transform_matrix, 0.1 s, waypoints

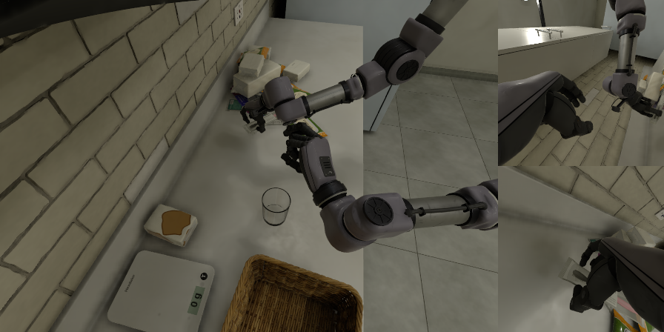R 542 -327 961, 1 3 -100, 44 -90 -2, 23, tips 15 20 109, 23 72 109, 5 44 66, -12 42 59, -28 39 53. L 507 -25 1167, 52 -78 -36, 27 54 -80, 39, tips 15 -20 125, 23 -74 125, 5 -73 125, -11 -40 66, -27 -37 60. Base. Camera 648 361 1587, -8 -63 -77, -99 14 -2
right matrix: 0.896 0.445 0.010 0.542 0.444 -0.895 0.027 -0.327 0.022 -0.020 -1.000 0.961; gripper: 0.023; thumb: 0.015 0.020 0.109; index: 0.023 0.072 0.109; middle: 0.005 0.044 0.066; ring: -0.012 0.042 0.059; little: -0.028 0.039 0.053
left matrix: -0.814 0.268 0.515 0.507 -0.315 0.542 -0.779 -0.025 -0.488 -0.796 -0.357 1.167; gripper: 0.039; thumb: 0.015 -0.020 0.125; index: 0.023 -0.074 0.125; middle: 0.005 -0.073 0.125; ring: -0.011 -0.040 0.066; little: -0.027 -0.037 0.060
base: 0.000 0.000 0.000

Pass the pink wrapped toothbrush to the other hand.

right matrix: 0.963 0.270 0.013 0.572 0.264 -0.952 0.155 -0.292 0.054 -0.146 -0.988 0.997; gripper: 0.008; thumb: 0.016 0.023 0.107; index: 0.023 0.069 0.108; ring: -0.011 0.041 0.058; little: -0.027 0.039 0.053
left matrix: -0.819 0.255 0.514 0.511 -0.318 0.544 -0.777 -0.035 -0.477 -0.800 -0.364 1.163; gripper: 0.038; index: 0.023 -0.073 0.126; little: -0.027 -0.038 0.060
base: 0.000 0.000 0.001
